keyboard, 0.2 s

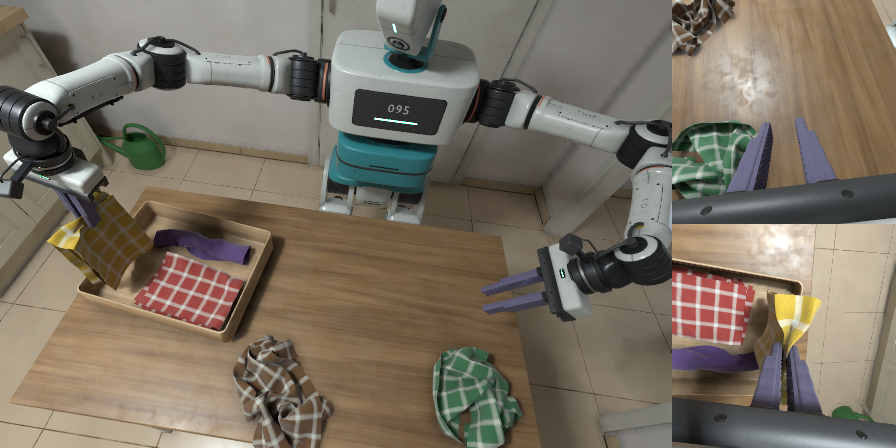R -459 566 411, -18 98 5, -95 -18 25, 8. L 357 640 293, -56 82 10, 17 0 99, 30. Base. Camera 800, 5 80 59, 100 -6 0

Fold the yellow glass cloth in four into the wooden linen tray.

R> a6 f14 w1 j1 x2
